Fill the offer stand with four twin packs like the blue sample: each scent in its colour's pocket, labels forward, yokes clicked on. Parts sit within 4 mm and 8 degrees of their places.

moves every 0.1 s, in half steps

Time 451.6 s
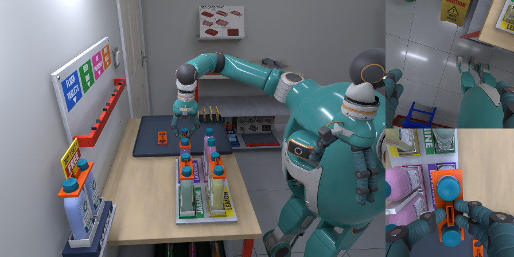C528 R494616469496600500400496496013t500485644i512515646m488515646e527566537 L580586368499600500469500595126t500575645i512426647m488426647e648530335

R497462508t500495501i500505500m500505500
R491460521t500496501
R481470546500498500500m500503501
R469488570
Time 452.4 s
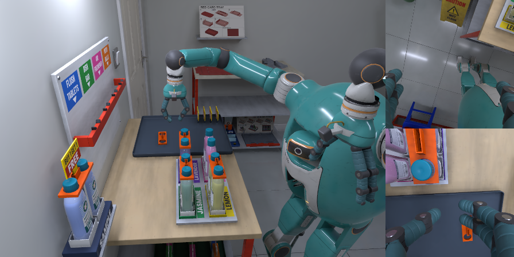C528 R483611493497600499400497494025t500479645i512520646m488521647e534565550 L580586368499600500469500595126t500575645i512426647m488426647e648531335

R452538609499496498500e520510529
R452542609500496500500e518512525
R455550605502496499500e508514514
R457560600
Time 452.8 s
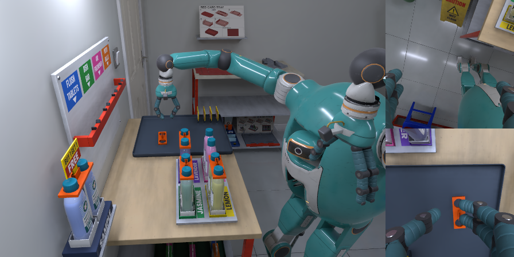C528 R472620516499600498400499491025t500479645i512520646m488521647e537568555 L581586368499600500469500595126t500575645i512426647m488426647e648531335

R462572590500498500500
R467586577500496500500
R476590554
R485584534
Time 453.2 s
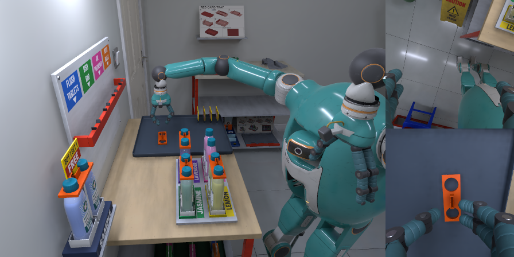C528 R464637534500600498401500489025t500479645i512520646m488521647e536576555 L581586368499600500469500595126t500575645i512426647m488426647e648531335

R493562516502500499500
R498538505
R500518500
hold
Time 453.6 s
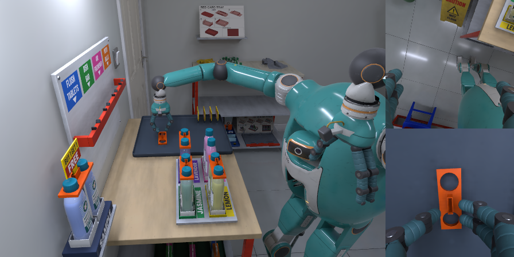C528 R463649537501600499401500489025t500479645i512520646m488521647e535580554 L580586368499600500469500595126t500575645i512426647m488426647e648531335

hold
R500510500
R500520500t500504500i500497500m500496499
R500526500t500503499i500498500m500497499
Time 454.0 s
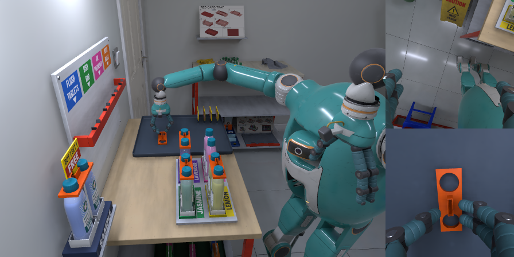C528 R463651538500600499401500489024t500479645i512520646m488520647e535581554 L581586368499600500469500595126t500575645i512426647m488426647e648531335

R498528501t500509497i500494499m500492498
R500526500t500504500i500496500m500496500
R500520500i500496501m500497501
R500512500t500501502i500497501m500497501
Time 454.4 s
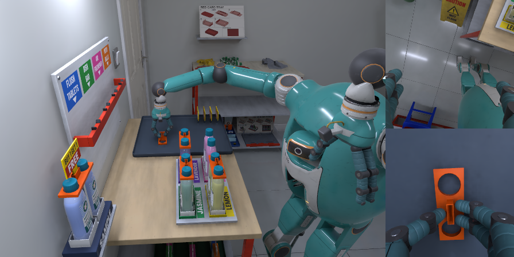C528 R463656538501600499401500489013t500485645i512515646m488515646e534584553 L580586368499600500469500595126t500575645i512426647m488426647e648531335

Rt500503501i500496501m500496501
Rt500505498i500495498m500495498
Rt500514493i500488495m500489495
Rt500521489i500484492m500484492
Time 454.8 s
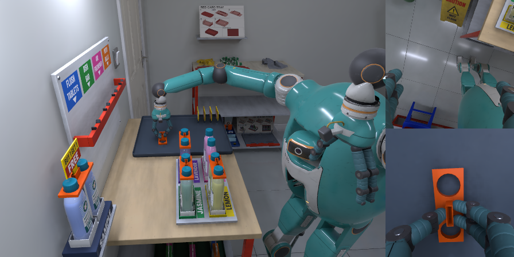C528 R463657538500600499401500489005t500489644i512511646m488511646e534584553 L581586368499600500469500595126t500575645i512426647m488426647e648531335

Rt500521489i500484493m500484493
Rt500520490
Rt500519490
hold
hold
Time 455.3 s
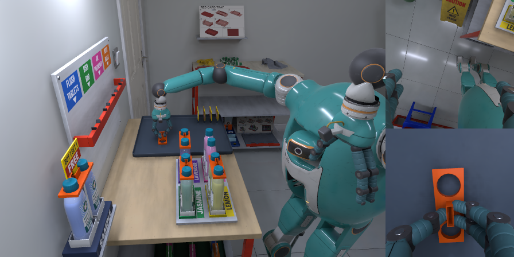C528 R463657538500600499401500489004t500490644i512510646m488510646e534584553 L580586368499600500469500595126t500575645i512426647m488426647e648531335

R500486500
R500468500
R499440498
R501418497e508460503
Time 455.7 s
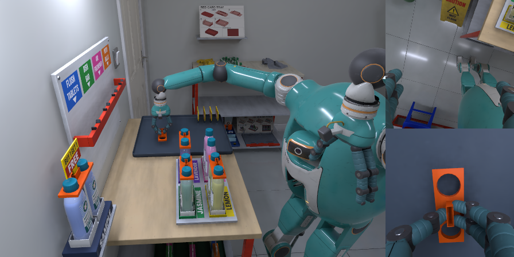C528 R463650538500600499401500489004t500490644i512510646m488510646e535581554 L580586368499600500469500595126t500575645i512426647m488426647e648531335

R508400488e513450506
R520394475500500500500
R535398457
R550410440500502500500
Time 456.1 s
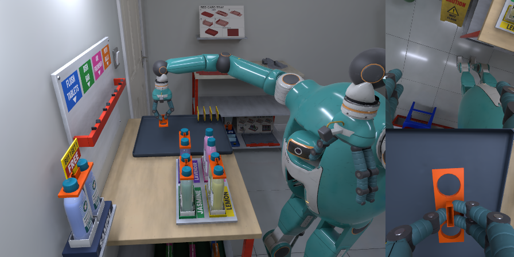C528 R466630534500600499401499489004t500490644i512510646m488510646e538571556 L580586368499600500469500595126t500575645i512426647m488426647e648530335

R559422426
R566434417
R571448411499502498500
R574456407499504498500
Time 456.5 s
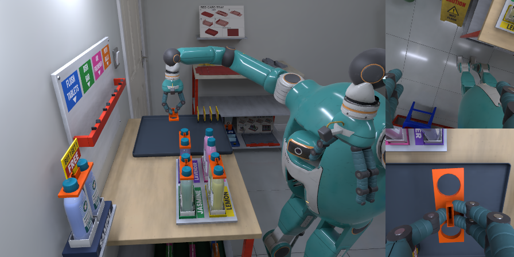C528 R480614518499600499401499490004t500490644i512510646m488510646e542565559 L581586368499600500469500595126t500575645i512426647m488426647e648530335

R575462405498504501500e502476493
R575468405
R577472404
R576476402499502498500
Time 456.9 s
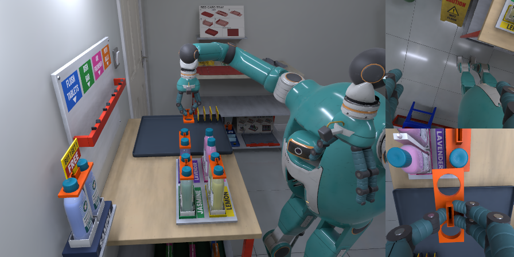C528 R497606498498600499400498492003t500490644i512510646m488510646e541561556 L581586368499600500469500595126t500575645i512426647m488426647e648530335

R576482402499504498500
R574492407
R562506422
R547518439498502501500e478494466
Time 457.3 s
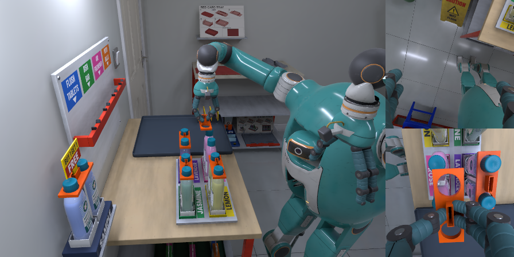C528 R513603477499600500400499493003t500490644i512510646m488510646e534559547 L580586368499600500469500595126t500575645i512426647m488426647e648530335

R529526463e488496481
R512526482
R504518494
hold
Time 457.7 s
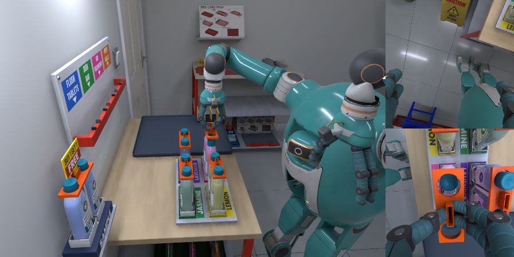C528 R519609470498600500400498494003t500490644i512510646m488510646e532559544 L580586368499600500469500595126t500575645i512426647m488426647e648531335

hold
hold
R500504500499502498500
R500510500
R498514501
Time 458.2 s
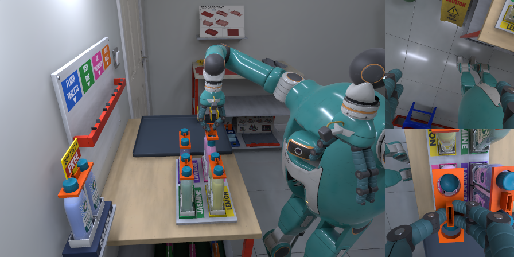C528 R519610470499600499400499495003t500490644i512510646m488510646e532560544 L580586368499600500469500595126t500575645i512426647m488426647e648531335

R500516500
R500520500
R500526500
R500528500
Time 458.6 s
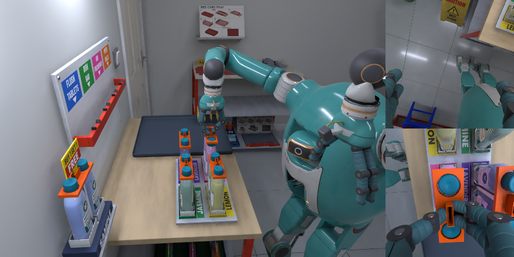C528 R519613470499600499400499495003t500490644i512510646m488510646e532562544 L581586368499600500469500595126t500575645i512426647m488426647e648531335

R503524501
R503514501
R500504500
hold
hold
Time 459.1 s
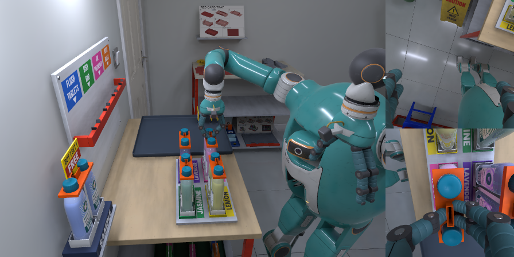C528 R519618471499600499400499495003t500490644i512510646m488510646e532563545 L581586368499600500469500595126t500575645i512426647m488426647e648531335

R500506500
R500514500
R500520500
R500524500
R500528500
